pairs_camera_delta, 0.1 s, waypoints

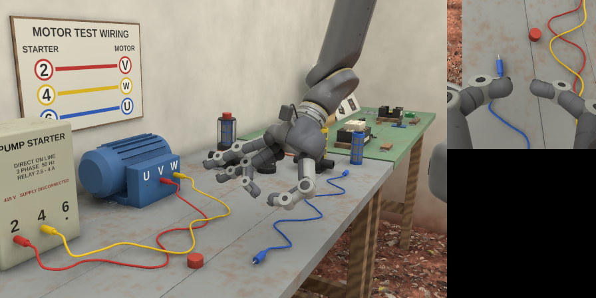R 71 91 766, -53 82 -24, -75 -30 59, 20, tips 0 -23 158, 30 125 157, 0 20 160, -30 125 157. Base. Camera 372, 1 -97 -25

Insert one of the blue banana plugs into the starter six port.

position x=+13 y=+22 z=-19 rotation rx=+0.6 ry=-7.9 rz=-1.5 grip=+1 thumb thumb_x=+0 thumb_y=+0 thumb_z=+0 index index_x=+0 index_y=+0 index_z=+0 middle middle_x=+0 middle_y=+0 middle_z=+0 ring ring_x=+0 ring_y=+0 ring_z=+0 | base forward=+0 left=+0 turn_left=+0.0
